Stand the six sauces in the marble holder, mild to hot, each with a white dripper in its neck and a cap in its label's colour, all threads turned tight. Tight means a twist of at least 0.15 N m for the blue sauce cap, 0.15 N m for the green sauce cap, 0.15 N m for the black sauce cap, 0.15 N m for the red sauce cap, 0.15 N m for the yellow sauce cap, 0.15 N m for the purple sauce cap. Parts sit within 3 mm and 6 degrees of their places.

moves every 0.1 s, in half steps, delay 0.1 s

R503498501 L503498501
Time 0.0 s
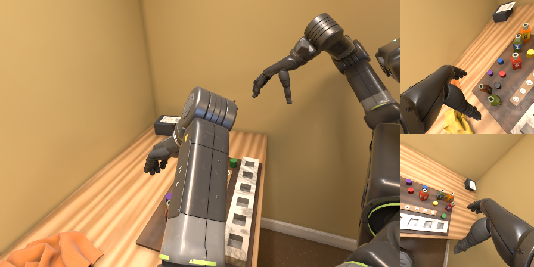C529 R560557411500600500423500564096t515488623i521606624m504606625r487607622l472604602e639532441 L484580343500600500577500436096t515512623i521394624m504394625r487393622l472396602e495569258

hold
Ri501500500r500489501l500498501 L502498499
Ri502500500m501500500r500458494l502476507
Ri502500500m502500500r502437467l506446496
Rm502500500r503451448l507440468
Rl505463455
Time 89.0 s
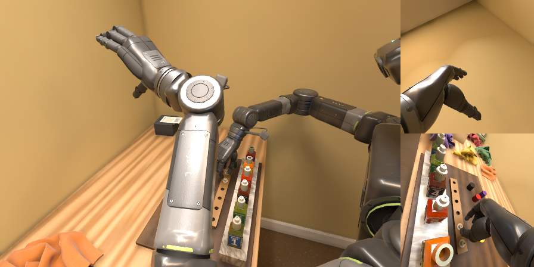C529 R522626396501600500420501441011t515528625i515566626m507543574r490541566l478539559e609576446 L459520363428534560526594478096t515512623i521394624m504394625r487393622l472396602e493571263

hold
hold
R503498501
hold
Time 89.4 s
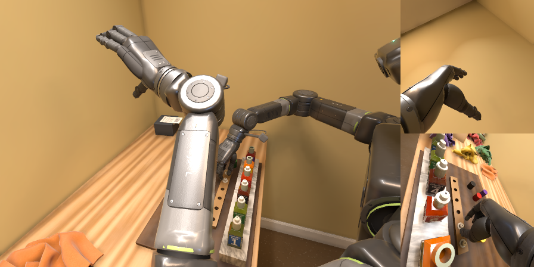C529 R522627396501600500420501441011t515528625i515566626m507543574r490541566l478539559e609577446 L459520363428534560526594478096t515512623i521394624m504394625r487393622l472396602e493571263

hold
R504506500
R504516500
R504520500
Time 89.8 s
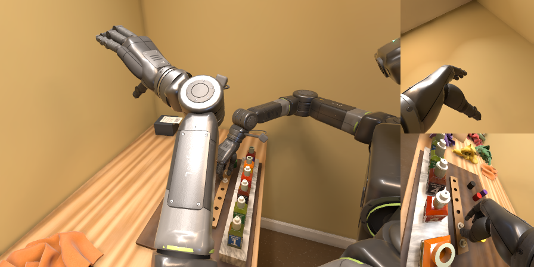C529 R522628396501600500420501441011t515528625i515566626m507543574r490541566l478539559e609577446 L459520363428534560526594478096t515512623i521394624m504394625r487393622l472396602e493571263

R503514501t500503500i500497500
R503508501t500506499i501494499m500500499r500500499
R503504501t500502500i500497500m499500500
hold
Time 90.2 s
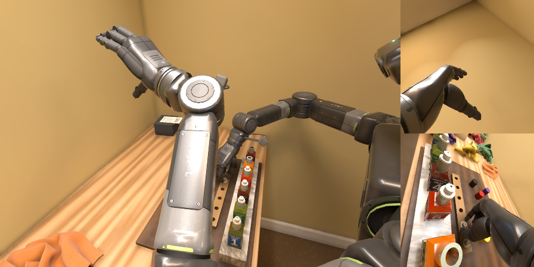C529 R522631396501600500420501441007t515531625i515563626m507543574r490541566l478539559e609579446 L459520363428534560526594478096t515512623i521394624m504394625r487393622l472396602e493571263

hold
Rt500503500i500497500
Rt500505500i501495500
Rt500505500i501494500
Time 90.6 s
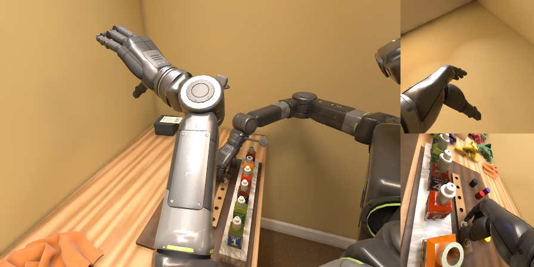C529 R522631396501600500420501441005t515532625i515561626m506543574r490541566l478539559e610579446 L459520363428534560526594478096t515512623i521394624m504394625r487393622l472396602e493571263

Ri501494500
R503500501t500504498i500495498
Rt500508497i501492497m501500497r500500497l501501498
Rt501509497
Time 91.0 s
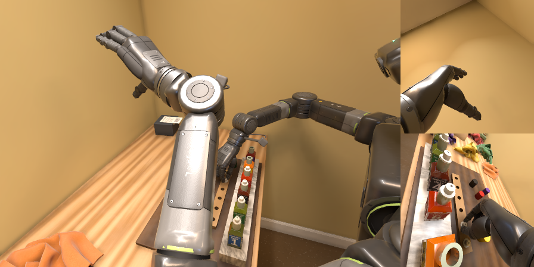C529 R522631396501600500420501441001t515534625i516558626m506543574r490541566l478539559e609579446 L459520363428534560526594478096t515512623i521394624m504394625r487393622l472396602e493571263

Rt501510498i501492498m500500497r500500497l501501497
Rt501509498m500500497r500500497
Rm500500497l500500498
Ri502491497m500500497r500500497l500500498
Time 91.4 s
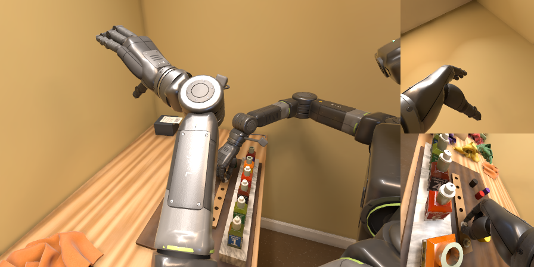C529 R522631396501600500420501441000t515535625i516558626m506544570r490541562l479540556e609579446 L459520363428534560526594478096t515512623i521394624m504394625r487393622l472396602e493571263

hold
R503488501m500500497r500501498l500501498
R504468500
R512440500t501508498i500493498m500501498
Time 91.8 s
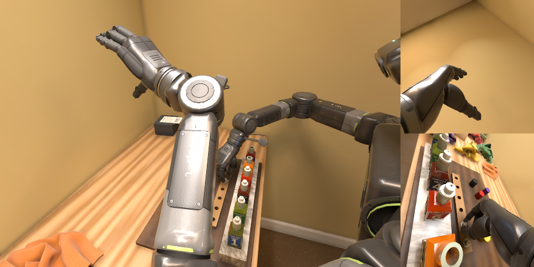C529 R522631396501600500420501441000t515535625i517557626m506544567r490541559l479540554e609579446 L459520363428534560526594478096t515512623i521394624m504394625r487393622l472396602e493571263

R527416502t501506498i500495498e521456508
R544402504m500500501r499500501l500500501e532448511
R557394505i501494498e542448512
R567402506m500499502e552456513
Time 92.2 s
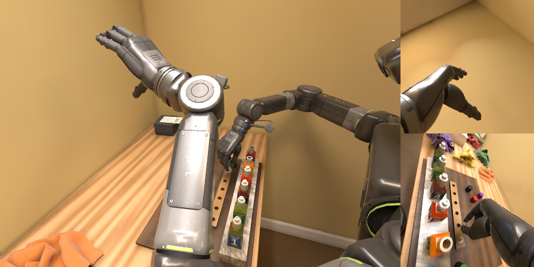C529 R527615396500600500419500441001t515535625i516558626m506544566r490541559l478541553e614571448 L459520363428534560526594478096t515512623i521394624m504394625r487393622l472396602e493571263

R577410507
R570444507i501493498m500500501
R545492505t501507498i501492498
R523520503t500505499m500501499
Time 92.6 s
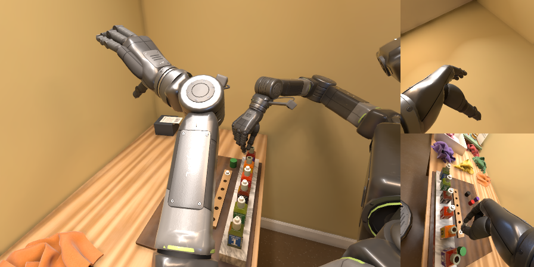C529 R541598398500600500419500441000t516538624i516554625m506544567r490541559l478541554e626564451 L460520363428534560526594478096t515512623i521394624m504394625r487393622l472396602e494571263

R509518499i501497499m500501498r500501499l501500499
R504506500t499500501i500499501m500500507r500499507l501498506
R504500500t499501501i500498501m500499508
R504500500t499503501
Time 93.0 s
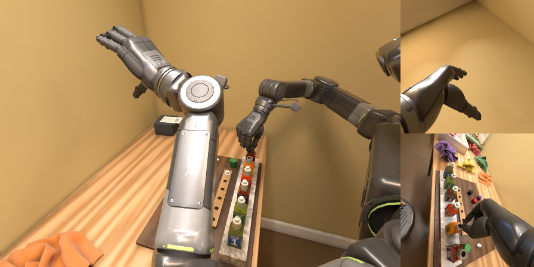C529 R544601398501600500420501441000t516540624i517553625m507544568r490541561l479540555e628565451 L459520363428534560526594478096t515512623i521394624m504394625r487393622l472396602e493571263

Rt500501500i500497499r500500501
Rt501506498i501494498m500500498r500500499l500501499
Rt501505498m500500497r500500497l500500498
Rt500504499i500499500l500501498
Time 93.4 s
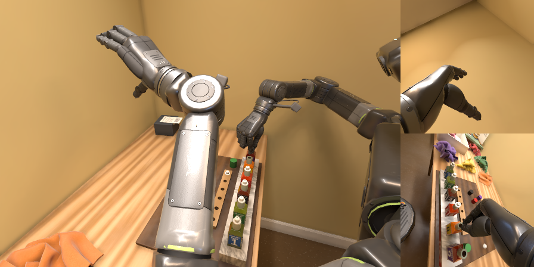C529 R544602398501600500420501441000t515539625i517550625m506544574r490540566l479539560e629565452 L459520363428534560526594478096t515512623i521394624m504394625r487393622l472396602e493571263

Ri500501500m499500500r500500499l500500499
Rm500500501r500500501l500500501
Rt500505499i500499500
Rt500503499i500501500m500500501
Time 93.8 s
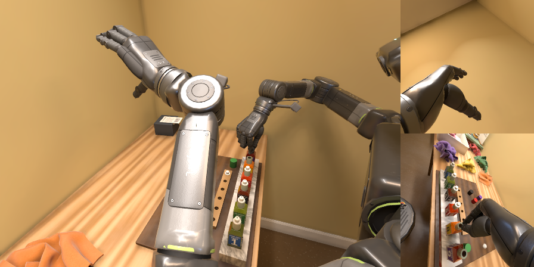C529 R544602398501600500420501441000t515539625i517550625m506544572r490540564l478539558e629565452 L459520363428534560526594478096t515512623i521394624m504394625r487393622l472396602e493571263

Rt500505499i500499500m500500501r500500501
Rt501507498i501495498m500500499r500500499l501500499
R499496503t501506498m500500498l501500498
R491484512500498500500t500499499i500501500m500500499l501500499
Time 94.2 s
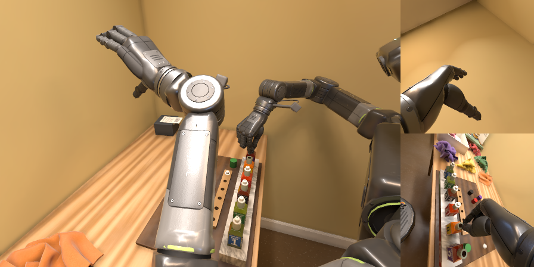C529 R544602398501600500420501441000t515541625i517552626m506544573r490540565l478539559e629565452 L459520363428534560526594478096t515512623i521394624m504394625r487393622l472396602e493571263

R477478528500494500500t500489500i499511501m500500501r500500501l500500501
R455496553500490500500t500483500i498518500m500500503r500500502l500500502
R438522575500488500500t500498500i499503500
R430540582500488500500t500499500i499502500m500500501e452528490
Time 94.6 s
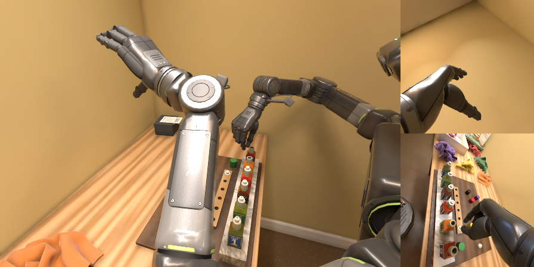C529 R538599404501600500422501437005t515532625i516561626m506544573r490540565l479539559e625566451 L460520363428534560526594478096t515512623i521394624m504394625r487393622l472396602e493571263

R429546583501486502500t501500500i499500500e447528485
R432552581501486502500t500497500i500503499e439530481
R434556577501488502500
R437562573501488502500
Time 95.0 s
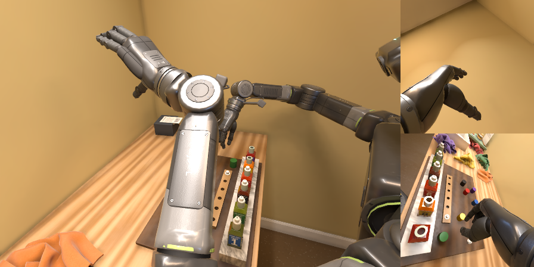C529 R523609421501600499428500430008t515530624i515563626m506544574r490540566l479539559e614573448 L459520363428534560526594478096t515512623i521394624m504394625r487393622l472396602e493571263

R444562566501490502500
R461556547503492501500
R479540527503496501500
R491522512
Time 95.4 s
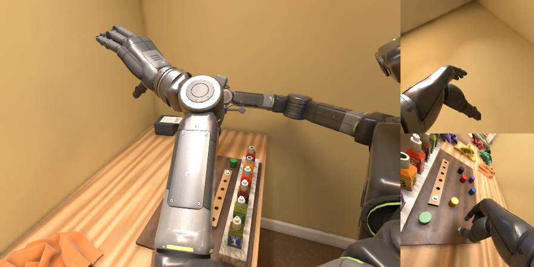C529 R512622435501600499434500425009t515529624i515564625m506544574r490540566l479539559e600579441 L459520363428534560527594478096t515512623i521394624m504394625r487393622l472396602e494571263

R499506505
R501500502
hold
hold
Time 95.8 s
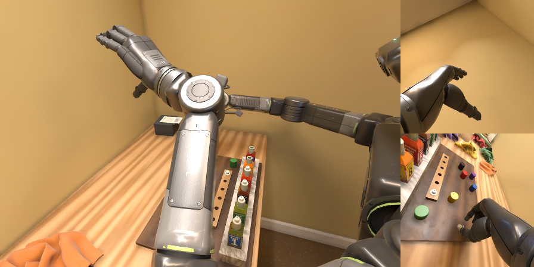C529 R510625437501600500434501425009t515529624i515564625m506544574r490540566l479539559e598581440 L460520363428534560526594478096t515512623i521394624m504394625r487393622l472396602e494571263

hold
hold
R503516498
R504532500501498502500
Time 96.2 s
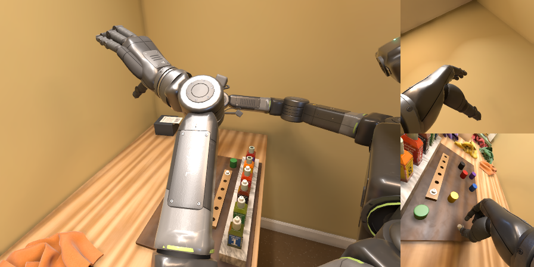C529 R510625437501600500434501425009t515529624i515564625m506544574r490540566l479539559e598581440 L459520363428534560526594478096t515512623i521394624m504394625r487393622l472396602e494571263

R503538501
R503530501t500502500i500499500e498510497
R502522499t500505499i500498499
R503510501t500501500i500499500
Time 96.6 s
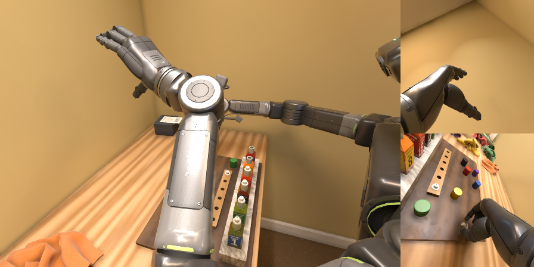C529 R510633437500600501435501424009t515529624i515564625m506544574r490540566l479539559e598584439 L459520363428534560526594478096t515512623i521394624m504394625r487393622l472396602e494571263

Rt500503499i500499500
Rt501506498i501495499m500500497r500500498l500500498
Rt500501500i500500501m499500500r500500501l501500500
R503498498t500501501i500498501m500500501r500500501l500500501
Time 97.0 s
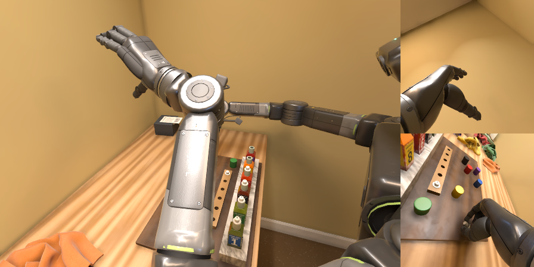C529 R510634437500600501435501424003t515534623i516562625m506544573r490540565l479539559e598585439 L459520363428534560526594478096t515512623i521394624m504394625r487393622l472396602e494571263

Rt500498501i500501500l500500501
Rt500506499i500493498m500500498r500500498l500500499
R503498501t500501500i500497500m500500501r501500500l501500500
Ri500501500m500500501
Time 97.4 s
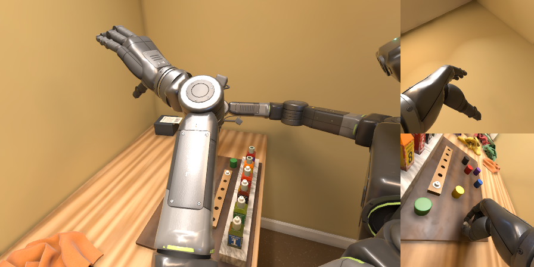C529 R510634436500600501435501424002t515534624i516561625m506544574r490540566l478539560e598585439 L459520363428534560526594478096t515512623i521394624m504394625r487393622l472396602e494571263

Rt500503499i500498499m500500501
Rt501508497i501493497m500500497r499500497l500500498
Rt501507498
Rm500500497l501500497
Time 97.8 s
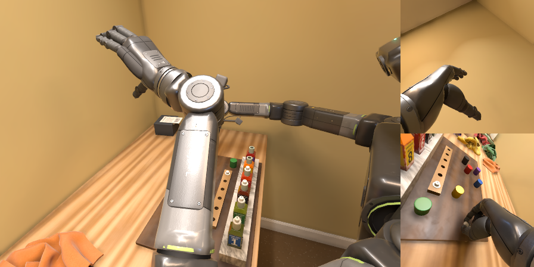C529 R510634437500600501435501424000t515536624i516559625m506544574r491540565l479539559e598585439 L459520363428534560526594478096t515512623i521394624m504394625r487393622l472396602e494571263

Rm500500497r500500497l501501497
Rt500507498m500500497
Rm500500497r500500497l500500498
Rm500500497r500501497l500500498
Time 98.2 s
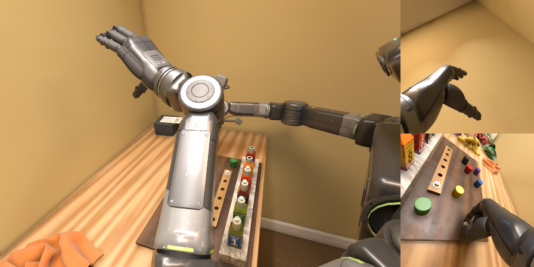C529 R510634437500600501435501424000t515536624i516559624m506544570r490540561l479540555e598585439 L459520363428534560526594478096t515512623i521394624m504394625r487393622l472396602e494571263

R502488499502504499500
R502470499504508500500m500500497r500501497l500501498
R498466497516524500500
R494480490531548498500m500500497r500501498l500501498
